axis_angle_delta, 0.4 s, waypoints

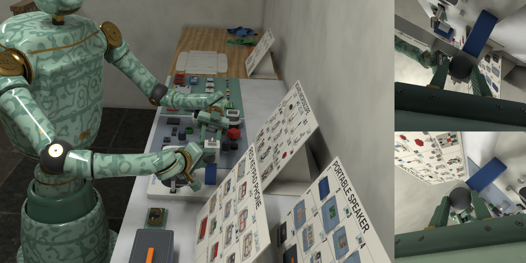R 624 27 141, 19 93 -31, -45 -20 -87, 41. L 587 120 140, 31 -89 -33, 88 40 -25, 40. Base. Camera 1117 -1066 826, -39 81 -44, 89 45 3

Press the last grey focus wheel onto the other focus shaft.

right position: -0.3 1.2 -0.1; rotation: -0.28 0.05 -0.96 0.1; gripper: 3.1
left position: 0.5 -1.1 -0.1; rotation: 0.70 -0.24 0.67 0.1; gripper: 3.0
